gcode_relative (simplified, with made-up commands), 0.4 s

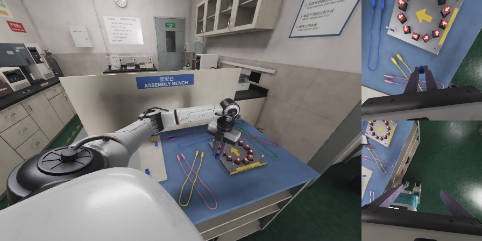R 335 -164 525, 0 0 -100, 0 -100 0, 128. L 516 300 112, -1 0 -100, 19 -98 -1, 19. Base. Head 54 32. Camera 123 72 575, 50 68 -53, 81 -59 0

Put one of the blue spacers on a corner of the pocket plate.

T2 G91 G1 X59.9 Y-49.3 Z-4.8 A0.0 B0.0 C0.0 S0.0
